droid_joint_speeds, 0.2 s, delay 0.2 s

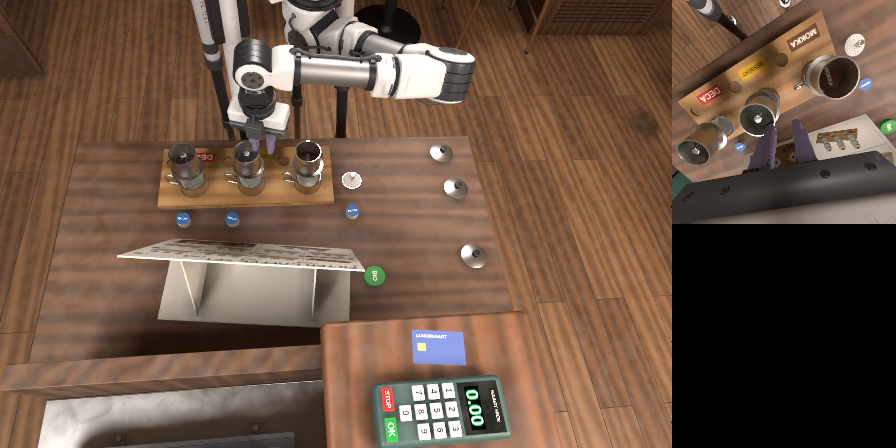R joints -24 105 66 136 -118 -95 -76, 439 -226 200, 1 0 -100, 65 76 0, 23. Torso joints 636. Base. Camera 981 -419 973, -35 28 -89, 49 87 7

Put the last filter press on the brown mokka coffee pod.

[0.01, 0.00, 0.01, -0.01, 0.01, 0.00, 0.00, 0.79, 0.000, -0.037, 0.152, 0.00]
